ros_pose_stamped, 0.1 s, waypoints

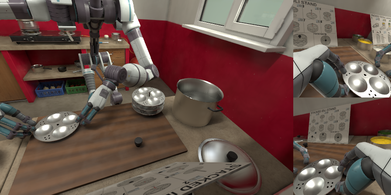R 632 -428 42, 12 65 -75, 99 -5 12, 30, tips 22 33 154, 34 83 155, 9 83 155. L 664 -236 44, -10 -65 -76, -95 28 -12, 30, tips 22 -33 153, 33 -83 154, 9 -84 155. Base. Camera 1163 -236 480, -68 45 -58, 50 86 8
right_pose: {position: {x: 0.6323, y: -0.4277, z: 0.0421}, orientation: {x: -0.662, y: -0.662, z: -0.291, w: 0.198}}
right_gripper: {position: 0.0296}
right_thumb: {thumb_x: 0.0217, thumb_y: 0.0331, thumb_z: 0.1537}
right_index: {index_x: 0.0340, index_y: 0.0829, index_z: 0.1550}
right_middle: {middle_x: 0.0092, middle_y: 0.0834, middle_z: 0.1545}
left_pose: {position: {x: 0.6643, y: -0.2359, z: 0.0440}, orientation: {x: 0.543, y: -0.764, z: 0.252, w: 0.242}}
left_gripper: {position: 0.0303}
left_thumb: {thumb_x: 0.0216, thumb_y: -0.0326, thumb_z: 0.1528}
left_index: {index_x: 0.0334, index_y: -0.0832, index_z: 0.1544}
left_middle: {middle_x: 0.0091, middle_y: -0.0835, middle_z: 0.1546}
base: {forward: 0.0000, left: 0.0000, turn_left: 0.000}

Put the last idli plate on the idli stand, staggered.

right_pose: {position: {x: 0.6343, y: -0.4227, z: 0.0351}, orientation: {x: -0.662, y: -0.662, z: -0.290, w: 0.198}}
right_gripper: {position: 0.0305}
right_thumb: {thumb_x: 0.0218, thumb_y: 0.0332, thumb_z: 0.1538}
right_index: {index_x: 0.0340, index_y: 0.0828, index_z: 0.1550}
right_middle: {middle_x: 0.0092, middle_y: 0.0833, middle_z: 0.1546}
left_pose: {position: {x: 0.6645, y: -0.2419, z: 0.0340}, orientation: {x: 0.543, y: -0.764, z: 0.253, w: 0.241}}
left_thumb: {thumb_x: 0.0214, thumb_y: -0.0321, thumb_z: 0.1532}
left_index: {index_x: 0.0334, index_y: -0.0826, index_z: 0.1546}
left_middle: {middle_x: 0.0091, middle_y: -0.0837, middle_z: 0.1543}
base: {forward: -0.0003, left: 0.0003, turn_left: 0.000}
